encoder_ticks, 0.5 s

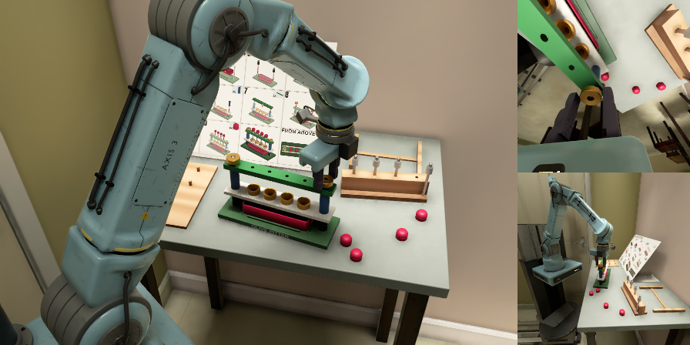R joints -2 28 0 103 -15 57 72, 553 18 149, 0 0 -100, 100 8 0, 36. Torso joints 523. Base. Camera -27 -457 736, 50 60 -62, 75 -66 -3
2027,2365,2053,3223,1872,2698,2870,36,523,0,0,2048

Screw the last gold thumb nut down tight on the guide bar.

2134,2360,2223,3248,1770,2691,2262,36,524,0,0,2048
